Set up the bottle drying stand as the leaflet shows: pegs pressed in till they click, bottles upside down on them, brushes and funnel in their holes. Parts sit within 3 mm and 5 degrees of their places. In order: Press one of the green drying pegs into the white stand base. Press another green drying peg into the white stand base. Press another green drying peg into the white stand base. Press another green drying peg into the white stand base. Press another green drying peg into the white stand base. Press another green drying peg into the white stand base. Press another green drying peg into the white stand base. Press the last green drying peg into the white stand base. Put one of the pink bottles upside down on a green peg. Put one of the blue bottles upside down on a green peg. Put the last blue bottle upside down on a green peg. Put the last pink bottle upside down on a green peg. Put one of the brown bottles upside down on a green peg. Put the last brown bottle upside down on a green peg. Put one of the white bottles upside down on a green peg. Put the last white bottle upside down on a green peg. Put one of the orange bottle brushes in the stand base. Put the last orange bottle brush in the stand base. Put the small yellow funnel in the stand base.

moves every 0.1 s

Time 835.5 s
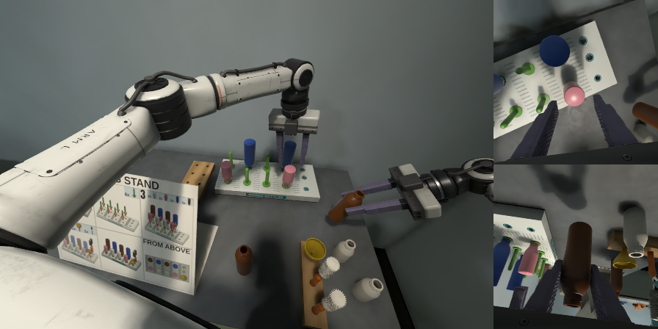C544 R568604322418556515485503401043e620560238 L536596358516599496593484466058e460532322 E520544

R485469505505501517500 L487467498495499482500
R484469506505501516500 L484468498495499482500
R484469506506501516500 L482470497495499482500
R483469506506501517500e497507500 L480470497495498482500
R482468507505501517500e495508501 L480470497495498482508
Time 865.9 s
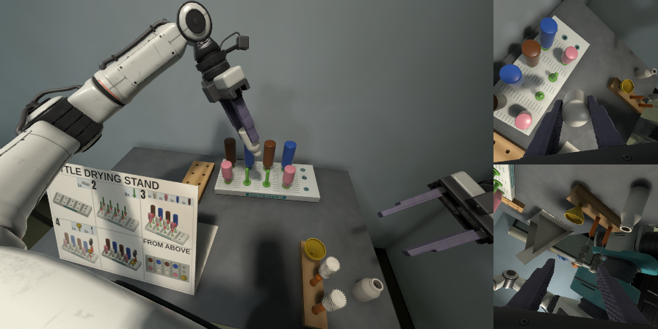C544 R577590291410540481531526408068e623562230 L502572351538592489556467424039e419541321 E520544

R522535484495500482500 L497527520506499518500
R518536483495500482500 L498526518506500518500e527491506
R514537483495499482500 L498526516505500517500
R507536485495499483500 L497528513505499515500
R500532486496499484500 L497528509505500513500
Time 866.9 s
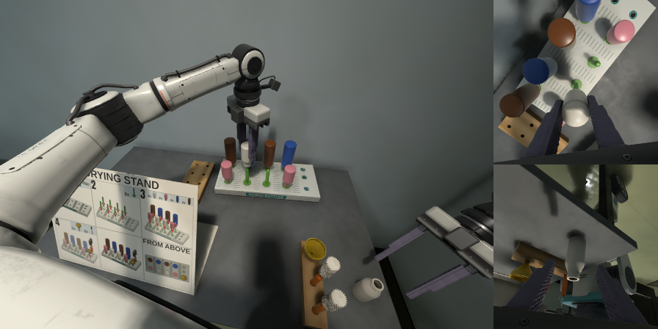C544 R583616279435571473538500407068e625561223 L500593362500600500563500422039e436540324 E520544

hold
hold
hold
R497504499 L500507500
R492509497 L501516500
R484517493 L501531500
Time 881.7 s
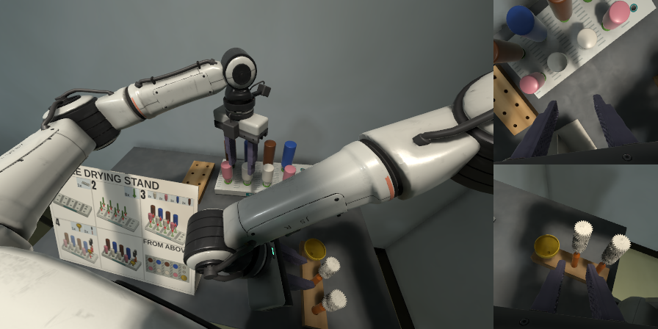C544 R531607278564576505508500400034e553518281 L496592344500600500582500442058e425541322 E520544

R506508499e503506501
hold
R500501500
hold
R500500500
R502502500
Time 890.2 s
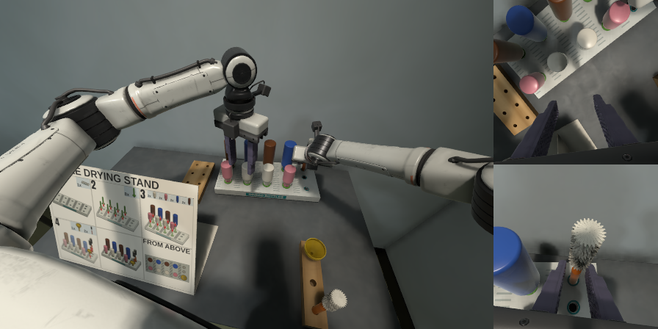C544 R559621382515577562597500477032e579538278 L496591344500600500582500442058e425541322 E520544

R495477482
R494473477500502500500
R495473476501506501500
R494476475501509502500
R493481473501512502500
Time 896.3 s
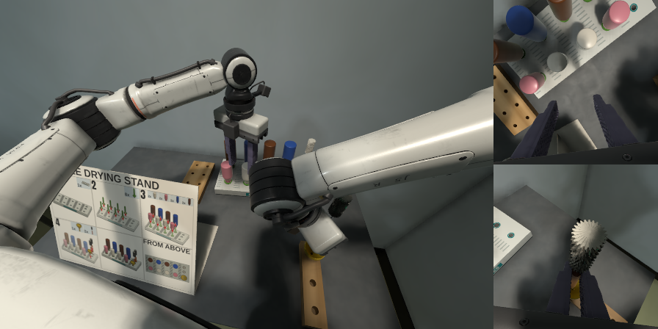C544 R547594302556579523540498408012e573504274 L496592344500600500582500442058e425541322 E520544

R506494546501482500500
R507498548501482501500e517504496
R507501550501482501500e519508497
R507504551501482501500
R508507551502481500500
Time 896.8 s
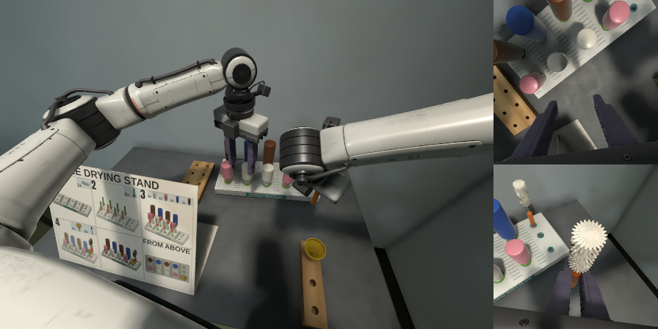C544 R551594329545580541568499427012e581507272 L496592344500600500582500442058e425541322 E520544

R508510551502481500500
R507512551502481500500
R508516551502481500500
R508518550502481500500
R508520548502482500500
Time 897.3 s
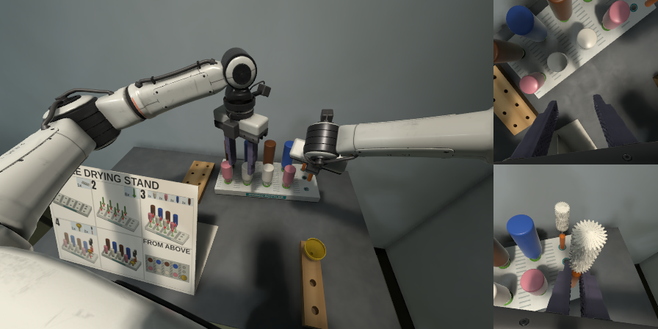C544 R556602357528578556589500455012e586516273 L496592344500600500582500442058e425541322 E520544

R507522545502482500500
R505525536501484500500
R503525525501487499500
R501520512502493500500
R499514503
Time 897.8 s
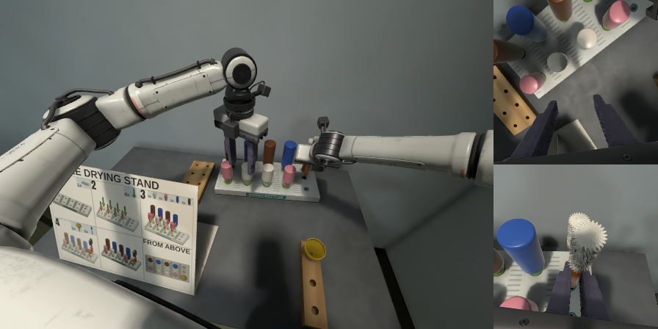C544 R558613372516577562597500476012e587527275 L496592344500600500582500442058e425541322 E520544

R499507500500500500500
hold
hold
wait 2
R500501500
R500502500
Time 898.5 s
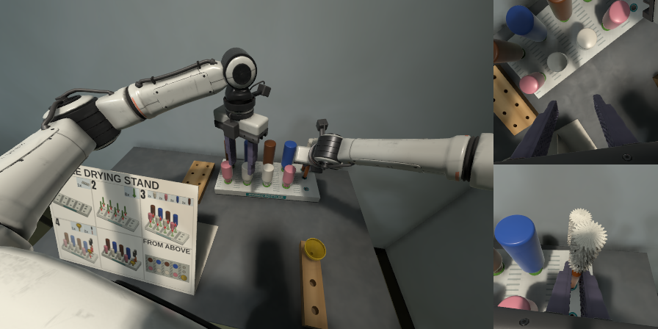C544 R558615372516577562597500476012e586528276 L496592344500600500582500442058e425541322 E520544

R500504500
R500506500
R500507500
R500507501
hold
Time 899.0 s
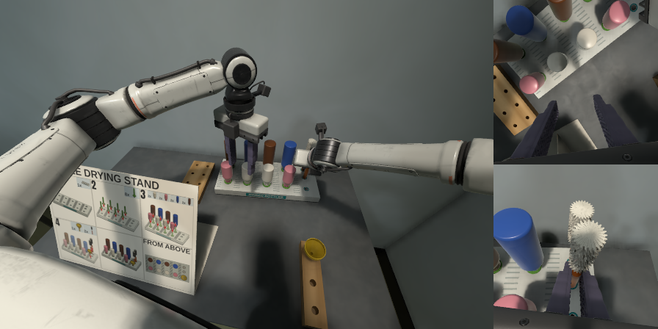C544 R558618372516577562597500476012e586531276 L496592344500600500582500442058e425541322 E520544

hold
hold
R500503500
R500506500
R500508499
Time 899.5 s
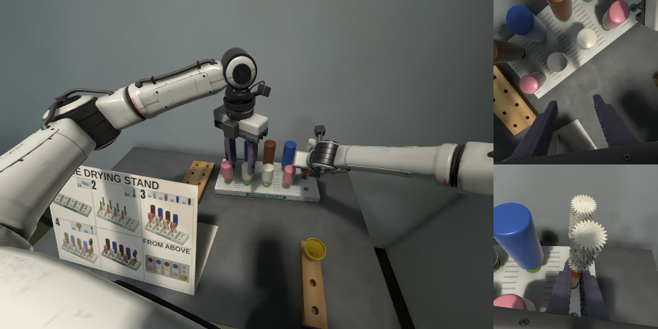C544 R558620372516577562597500476012e585532276 L496592344500600500582500442058e425541322 E520544

R500509500
R500508500
R500506500500500500520
hold
hold
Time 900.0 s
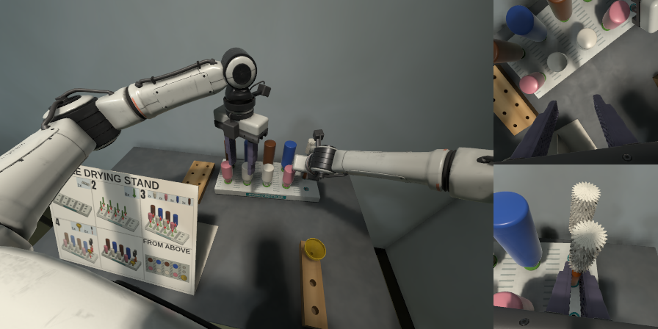C544 R558623372516577562597500476012e585534277 L496592344500600500582500442058e425541322 E520544

hold
hold
hold
R500499499
R499495496
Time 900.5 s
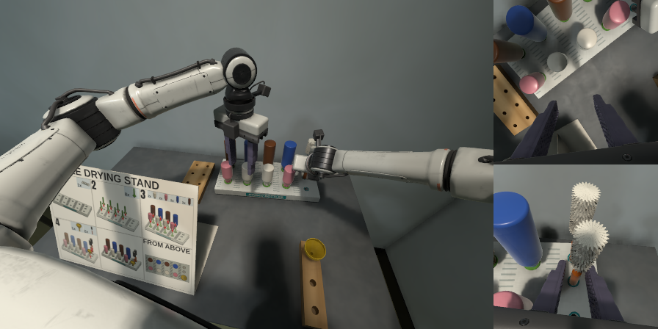C544 R558623371516577562597500476032e585534276 L496592344500600500582500442058e425541322 E520544

R498489491
R496480483
R494473477e512472491
R494470471498504502500
R493472465495509503500
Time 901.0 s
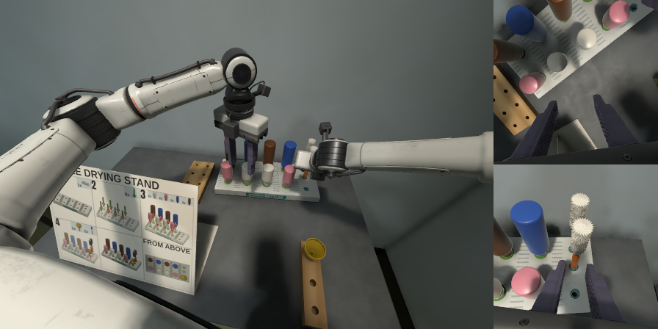C544 R555609359517578560596501472032e590523273 L496592344500600500582500442058e425541322 E520544

R491478458493512504500
R490483453493513505500
R490487450492514505500
R489490449492514505540
R489492449492514505500
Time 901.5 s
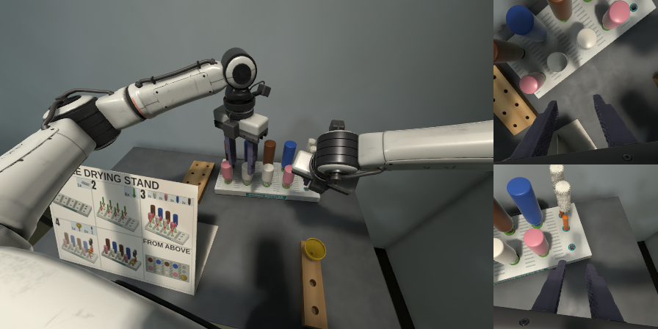C544 R549601333522586545586505449032e593512268 L496592344500600500582499442058e425541322 E520544

R489494449492514505500e500487495
R488497448491514505500
R488499447491515505500
R490506447491515505500
R491512450492515505500
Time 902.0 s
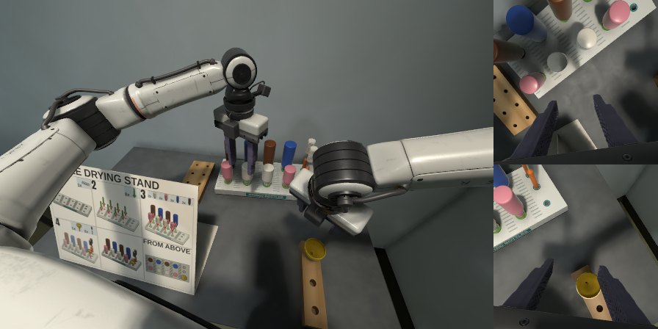C544 R544601305523594526568503427072e594508266 L496592344500600500582500442058e425541322 E520544

R494520460492514505500
R497524471493512504500
R500520485495507503500
R501513496498502501500
R501507501e497501502
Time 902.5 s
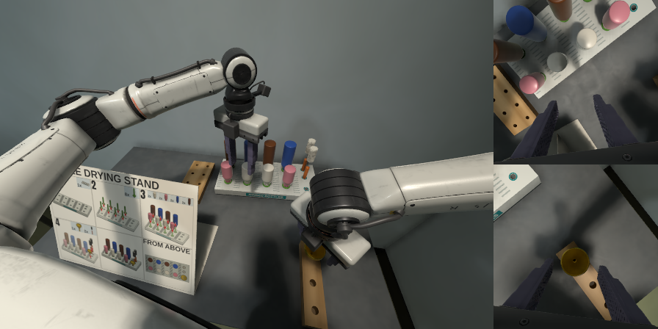C544 R543611294521597515557500418072e595514268 L496592344500600500582500442058e425541322 E520544

hold
hold
hold
R501505501
R502512502
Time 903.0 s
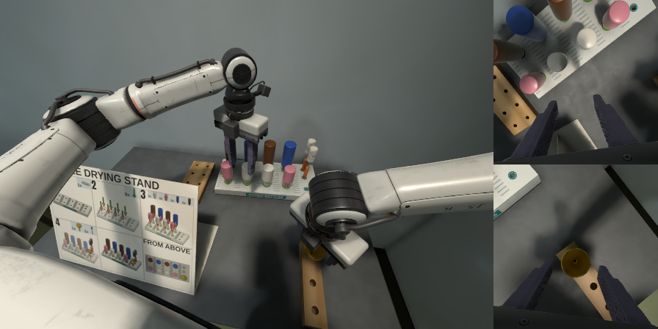C544 R543613295521597515557500418072e594514268 L496592344500600500582500442058e425541322 E520544

R504520503
R505524504
R504519503
R502510501
R500504500
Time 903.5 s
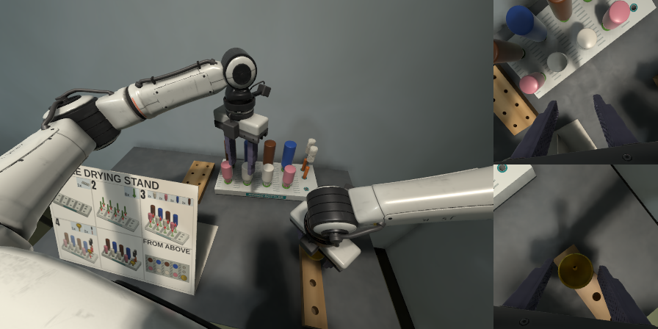C544 R545622296521597515557500418072e594520270 L496592344500600500582500442058e425541322 E520544

R500501500
hold
R500500500500500500460
R500500500500500500460
R500500500500500500460
hold
R500500500500500500460
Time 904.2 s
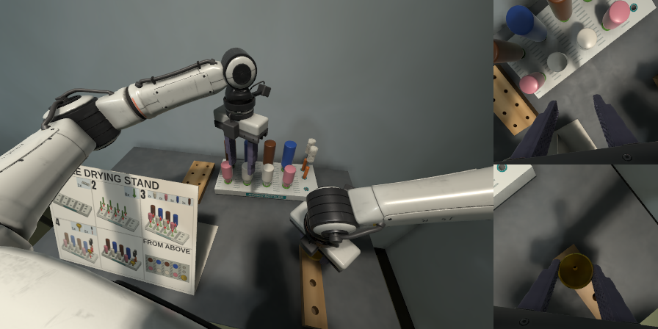C544 R545622296521597515557500418051e594521270 L496592344500600500582500442058e425541322 E520544

R500500500500500500490
R500499500500500500490
R500495500500500500490
R500489500
R500480501
R501472503498501500500
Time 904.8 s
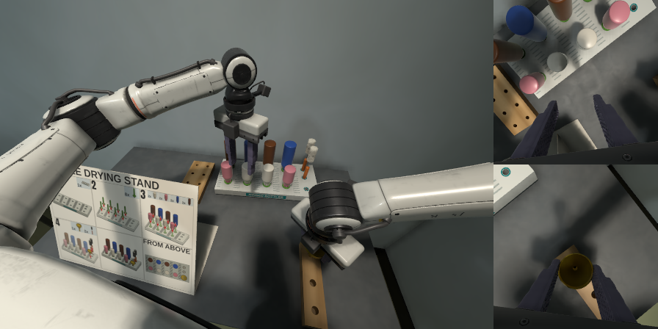C544 R545617296521597515557500418052e595518269 L496592344500600500582500442058e425541322 E520544

R502468513495502498500
R503467526494504497500
R504471535494505498500
R507476539496504498500
R509482541498504498500
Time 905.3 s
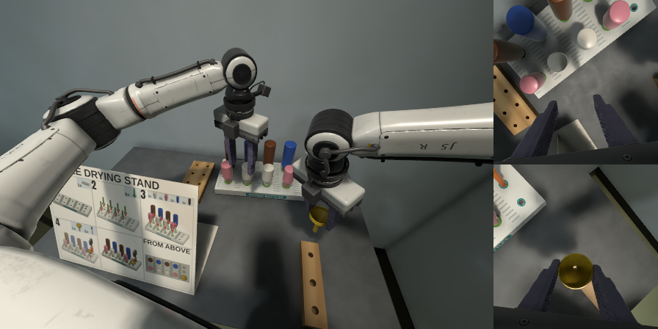C544 R547600311525597504551490415052e591512270 L496592344500600500582500442058e425541322 E520544

R508488543500504499500
R509495544502504500500e484504509
R510501545504504500500
R511507547506504500500
R511513548507504501500
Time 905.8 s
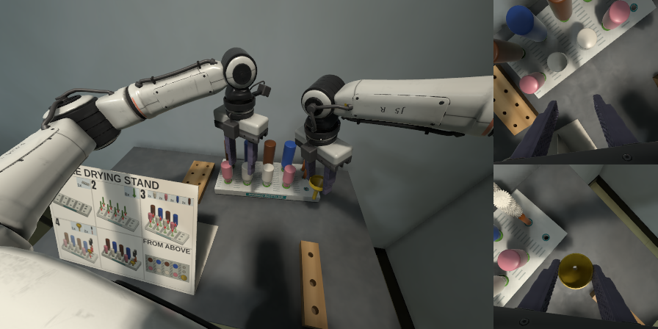C544 R552598335525597504544492411052e581517276 L496591344500600500582500442058e425541322 E520544

R510518545507504502500
R508521540506503501500
R506524530504501500500
R504525519
R502521510
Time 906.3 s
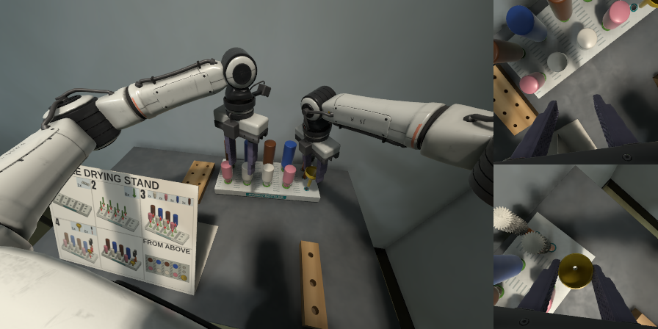C544 R556610353523597509540499408052e571529281 L496592344500600500582500442058e425541322 E520544

R500514503
R500506500
R500502500501500500500
hold
hold
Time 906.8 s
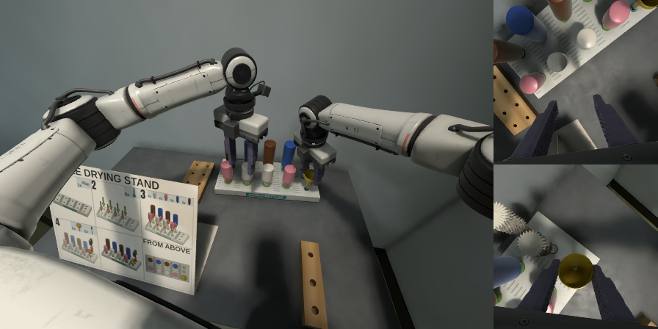C544 R556613354524597511540500408052e571531281 L496592344500600500582500442058e425541322 E520544

hold
R501501500
R501504500
R500507500
R499508500
R500507500
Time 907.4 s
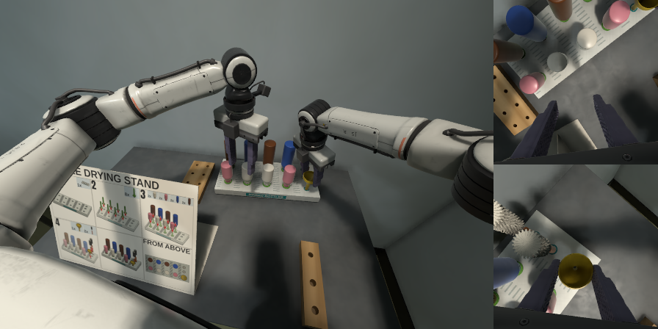C544 R556616354524597510540500408052e571533281 L496592344500600500582500442058e425541322 E520544

R500504500
hold
hold
R500503500
R500506500
R500508500
